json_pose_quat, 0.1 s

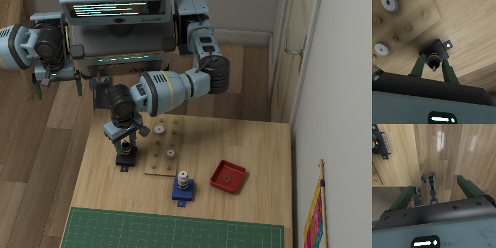R 379 -207 176, 0 0 -100, 0 -100 0, 110. L 517 -22 58, 0 0 -100, 53 -85 0, 42. Base. Camera 1732 -6 1560, -65 9 -76, 13 99 1
{"right": {"position": [0.379, -0.207, 0.176], "rotation": [0.000, 1.000, 0.000, 0.000], "gripper": 0.110}, "left": {"position": [0.517, -0.022, 0.058], "rotation": [0.001, -0.962, -0.274, 0.001], "gripper": 0.042}, "base": [0.000, 0.000, 0.000]}

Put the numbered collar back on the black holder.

{"left": {"position": [0.517, -0.022, 0.084]}}
